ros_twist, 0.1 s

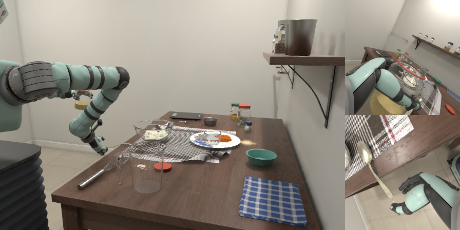R 500 -197 14, 96 12 -24, -18 -35 -92, 35, tips 13 15 104, 17 63 105, 3 63 105. L 603 -34 224, -40 -88 -25, -91 42 -4, 73, tips 12 9 103, 17 -80 105, 3 -74 107. Camera -612 -887 468, 93 28 -24, 29 -96 0

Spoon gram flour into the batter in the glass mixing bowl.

right_twist: {linear: {x: -0.023, y: -0.022, z: -0.048}, angular: {x: -0.38, y: -0.24, z: -0.45}}
right_gripper: {position: 0.035}
right_thumb: {thumb_x: 0.000, thumb_y: 0.000, thumb_z: 0.000}
right_index: {index_x: 0.000, index_y: 0.000, index_z: 0.000}
right_middle: {middle_x: 0.000, middle_y: 0.000, middle_z: 0.000}
left_twist: {linear: {x: 0.000, y: 0.000, z: 0.000}, angular: {x: 0.00, y: 0.00, z: 0.00}}
left_gripper: {position: 0.058}
left_thumb: {thumb_x: 0.000, thumb_y: 0.000, thumb_z: 0.000}
left_index: {index_x: 0.000, index_y: 0.000, index_z: 0.000}
left_middle: {middle_x: 0.000, middle_y: 0.000, middle_z: 0.000}
